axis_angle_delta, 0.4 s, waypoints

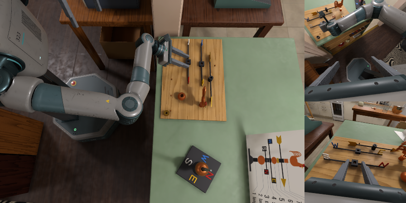R 773 -74 848, 77 -16 -61, -21 -98 0, 47. L 358 60 1129, 7 -43 -90, -64 -71 29, 128. Base. Camera 571 -558 1780, -1 30 -95, 99 -15 -6

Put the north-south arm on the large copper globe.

right position: 0.0 0.0 0.0; gripper: 0.0
left position: 0.0 0.0 0.0; rotation: 0.39 -0.91 0.17 0.1
base: 0.0 0.0 0.0
